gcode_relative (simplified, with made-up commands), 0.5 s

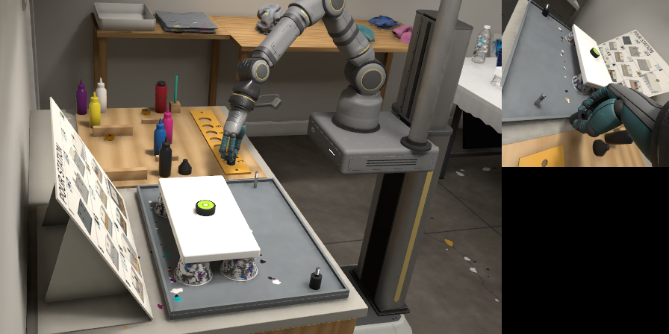R 511 248 86, 0 -1 -100, 65 76 -1, 14, tips 13 26 104, 18 52 105, 3 52 105. Base. Camera 878 1548 741, -27 -85 -45, -96 26 10

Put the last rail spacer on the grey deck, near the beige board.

G91 G1 X-40.3 Y29.8 Z8.3 A0.1 B-0.1 C-13.6 S0.0
